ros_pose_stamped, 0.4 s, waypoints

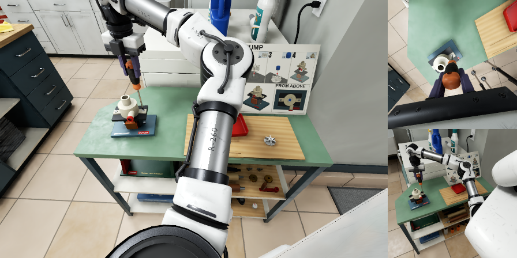R 823 -61 269, -1 1 -100, -67 -75 0, 31. Base. Head -24 48. Camera 242 -31 591, 61 -27 -74, -40 -92 0
pose: {position: {x: 0.8225, y: -0.0612, z: 0.2691}, orientation: {x: -0.934, y: 0.356, z: 0.008, w: 0.005}}
gripper: {position: 0.0310}
base: {forward: 0.0000, left: 0.0000, turn_left: 0.000}
head: {pan: -0.412, tilt: 0.838}

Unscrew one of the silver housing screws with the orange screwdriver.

pose: {position: {x: 0.8196, y: -0.0661, z: 0.2662}, orientation: {x: -0.990, y: -0.139, z: 0.002, w: 0.011}}
gripper: {position: 0.0216}
base: {forward: -0.0001, left: -0.0001, turn_left: 0.000}
